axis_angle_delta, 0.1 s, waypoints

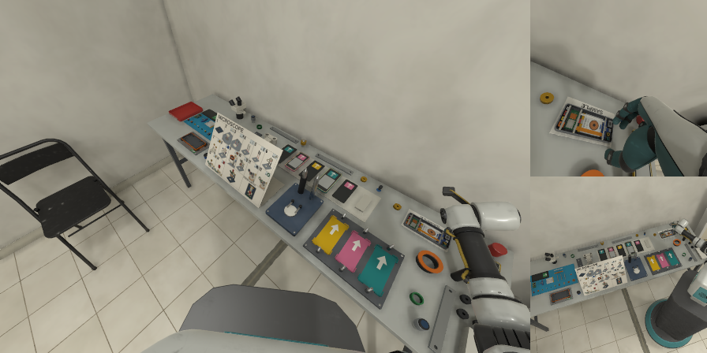R 445 -618 153, 0 0 -100, 61 -79 0, 41, tips 15 19 125, 24 75 126, 6 75 125, -10 40 66, -22 39 59. Base. Camera 69 2 783, 65 7 -76, 10 -99 0

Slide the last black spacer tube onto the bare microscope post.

position: 0.0 0.0 0.0; rotation: -0.89 0.43 -0.14 0.1; gripper: 4.1; thumb: 0.0 0.0 0.0; index: 0.0 0.0 0.0; middle: 0.0 0.0 0.0; ring: 0.0 0.0 -0.1; little: 0.0 0.0 0.0
base: 2.2 1.9 -8.1
